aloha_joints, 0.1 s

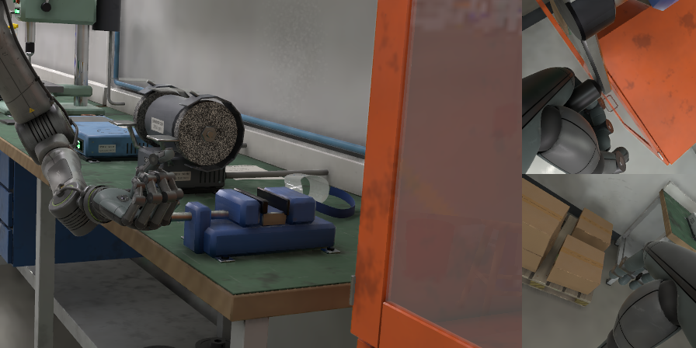R joints 25 43 93 -140 80 -170, 688 -495 945, 0 0 -100, 100 0 0, 114, tips 18 -13 147, 25 124 148, 5 125 149, -15 125 145, -33 123 122. L joints -22 31 102 -104 -40 -45, 436 624 974, 50 31 81, -72 -37 59, 0, tips 22 -32 147, 23 -37 107, 6 -39 106, -10 -36 101, -23 -39 94. Torso joints 785. Camera 1780 271 1212, -92 35 -17, 34 94 6
[-0.384, 0.541, 1.777, -1.808, -0.696, -0.793, 0.00, 0.022, -0.032, 0.147, 0.023, -0.037, 0.107, 0.006, -0.039, 0.106, -0.010, -0.036, 0.101, -0.023, -0.039, 0.094, 0.432, 0.757, 1.632, -2.448, 1.388, -2.974, 1.00, 0.018, -0.013, 0.147, 0.025, 0.124, 0.148, 0.005, 0.125, 0.149, -0.015, 0.125, 0.145, -0.033, 0.123, 0.122, 0.785]

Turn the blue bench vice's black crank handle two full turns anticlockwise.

[-0.525, 0.576, 1.928, -1.753, -0.728, -0.834, 0.00, 0.021, -0.033, 0.147, 0.023, -0.036, 0.108, 0.006, -0.039, 0.106, -0.011, -0.037, 0.102, -0.021, -0.039, 0.094, 0.432, 0.756, 1.631, -2.449, 1.387, -2.975, 1.00, 0.018, -0.013, 0.147, 0.025, 0.124, 0.148, 0.005, 0.125, 0.149, -0.015, 0.125, 0.145, -0.033, 0.123, 0.122, 0.785]
